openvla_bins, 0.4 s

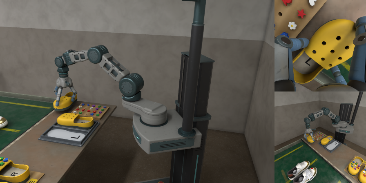R -483 48 1639, -2 93 38, -97 -11 22, 79, tips 0 -48 157, 109 0 150, 0 50 157, -117 0 144. Base. Camera 722, 2 -93 -37

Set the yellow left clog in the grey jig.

142 108 62 126 183 150 102 128 128 128 123 128 130 128 127 127 128 128 128 128 128 128
